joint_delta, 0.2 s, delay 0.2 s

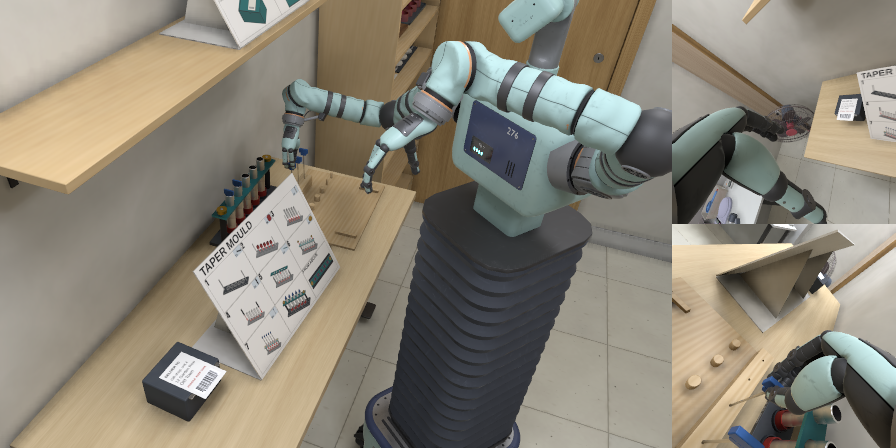R joints -10 45 35 87 113 -112 -30, 281 -555 157, -4 -1 -100, 75 66 -4, 2, tips 13 31 104, 20 44 105, 5 45 105. L joints 123 64 -86 108 122 -95 100, 440 113 551, 0 0 -100, -100 0 0, 81, tips 13 10 103, 18 -89 104, 3 -90 105. Torso joints 430. Base. Camera 949 743 1067, -43 -67 -61, -86 51 5

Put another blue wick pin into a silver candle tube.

R489542508534551481559498t501510496i498494498m500495498 L500501500500500500499500 B500500500
